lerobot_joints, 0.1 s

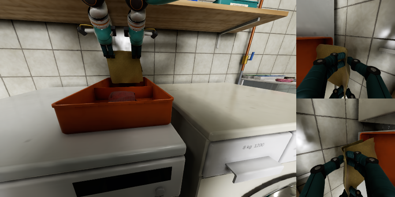R joints 124 46 -88 87 47 -67 -97, 731 -48 184, 85 -1 -53, -53 1 -85, 2, tips 0 -10 144, 12 8 145, -12 9 146. L joints 137 48 -109 90 -126 55 93, 727 71 182, 84 0 -54, 54 1 84, 0, tips 0 10 144, 12 -8 145, -12 -8 145. Torso joints 400. Base. Head -10 18. Camera 190 -16 120, 94 -16 -31, -17 -99 0
{"right_j1.pos": 123.9, "right_j2.pos": 45.6, "right_j3.pos": -87.6, "right_j4.pos": 86.9, "right_j5.pos": 47.2, "right_j6.pos": -67.1, "right_j7.pos": -96.7, "right_grip.pos": 1, "right_thumb_x.pos": 0.0, "right_thumb_y.pos": -10.2, "right_thumb_z.pos": 143.9, "right_index_x.pos": 11.5, "right_index_y.pos": 8.1, "right_index_z.pos": 145.0, "right_middle_x.pos": -11.5, "right_middle_y.pos": 9.5, "right_middle_z.pos": 145.5, "left_j1.pos": 137.3, "left_j2.pos": 48.0, "left_j3.pos": -109.0, "left_j4.pos": 90.5, "left_j5.pos": -125.8, "left_j6.pos": 54.7, "left_j7.pos": 93.1, "left_grip.pos": 0, "left_thumb_x.pos": 0.0, "left_thumb_y.pos": 9.5, "left_thumb_z.pos": 143.7, "left_index_x.pos": 11.5, "left_index_y.pos": -7.5, "left_index_z.pos": 145.3, "left_middle_x.pos": -11.5, "left_middle_y.pos": -7.6, "left_middle_z.pos": 145.1, "t1.pos": 399.7, "forward.pos": 0.0, "left.pos": 0.0, "turn_left.pos": 0.0, "pan.pos": -9.9, "tilt.pos": 17.9}

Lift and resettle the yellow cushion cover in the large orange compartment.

{"right_j1.pos": 123.4, "right_j2.pos": 44.8, "right_j3.pos": -88.4, "right_j4.pos": 85.5, "right_j5.pos": 39.4, "right_j6.pos": -65.4, "right_j7.pos": -93.4, "right_grip.pos": 0, "right_thumb_x.pos": 0.0, "right_thumb_y.pos": 13.8, "right_thumb_z.pos": 129.9, "right_index_x.pos": 11.5, "right_index_y.pos": -10.0, "right_index_z.pos": 135.9, "right_middle_x.pos": -11.5, "right_middle_y.pos": -10.4, "right_middle_z.pos": 135.3, "left_j1.pos": 136.1, "left_j2.pos": 47.8, "left_j3.pos": -109.0, "left_j4.pos": 89.2, "left_j5.pos": -134.1, "left_j6.pos": 54.3, "left_j7.pos": 97.3, "left_grip.pos": 0, "left_thumb_x.pos": 0.0, "left_thumb_y.pos": -14.4, "left_thumb_z.pos": 129.7, "left_index_x.pos": 11.5, "left_index_y.pos": 11.1, "left_index_z.pos": 135.8, "left_middle_x.pos": -11.5, "left_middle_y.pos": 10.7, "left_middle_z.pos": 135.5, "t1.pos": 399.6, "forward.pos": -0.1, "left.pos": 0.2, "turn_left.pos": 0.0, "pan.pos": -9.9, "tilt.pos": 17.9}
